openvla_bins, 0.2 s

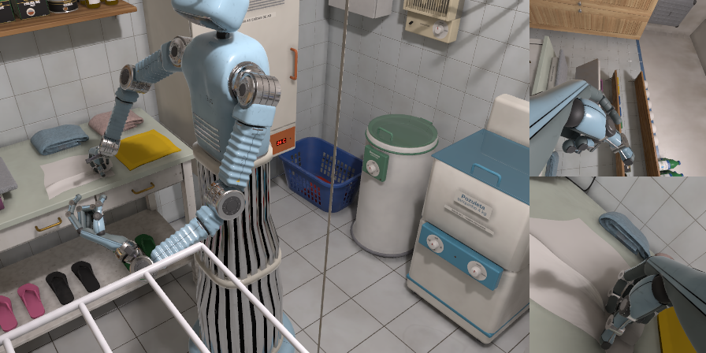R -710 -31 2097, 1 84 55, -62 -42 66, 27, tips 16 46 128, 24 90 127, 6 89 127, -11 90 122, -28 93 106. L -482 65 1356, 3 -98 19, 100 2 -5, 26, tips 17 -54 128, 16 -123 127, 7 -70 82, -9 -63 72, -20 -61 63. Camera 1996, -1 -83 -56

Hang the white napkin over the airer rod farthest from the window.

128 128 128 128 128 128 0 128 137 128 126 123 126 127 125 127 128 128 128 128 128 128 128 128 128 128 128 128 59 128 128 128 128 128 128 128 128 128 128 128 128 128 128 128
